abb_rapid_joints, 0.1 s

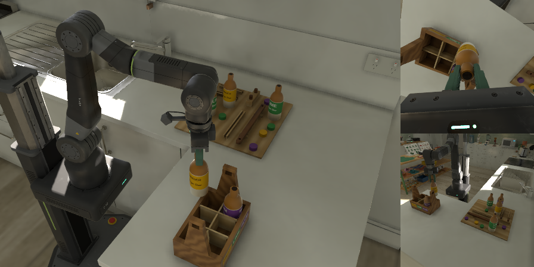R joints -5 21 74 1 85 -21, 526 -19 1168, 0 1 -100, -44 90 1, 25. Torso joints 476. Camera 827 -724 1924, -29 70 -65, 92 39 0
MoveAbsJ [-5.4,21.1,74.2,0.5,84.9,-20.8], vmax, fine, tool0;
g_MoveTo 25.2;
Set_torso [475.6];

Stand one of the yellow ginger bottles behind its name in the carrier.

MoveAbsJ [-0.2,25.8,67.9,0.2,86.3,-25.9], vmax, fine, tool0;
g_MoveTo 0.0;
